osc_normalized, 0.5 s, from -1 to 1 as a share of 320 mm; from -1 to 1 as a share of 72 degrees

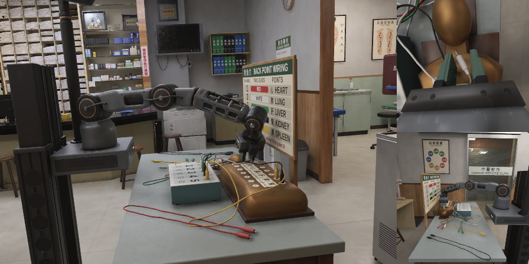R 638 -158 91, -4 54 -84, 100 6 -1, 27. Base. Camera 323 -1284 390, 11 98 -16, 99 -12 -6

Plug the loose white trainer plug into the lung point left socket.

[-0.001, 0.000, -0.004, 0.000, 0.000, 0.000, 0.99, 0.000, 0.000, 0.000]
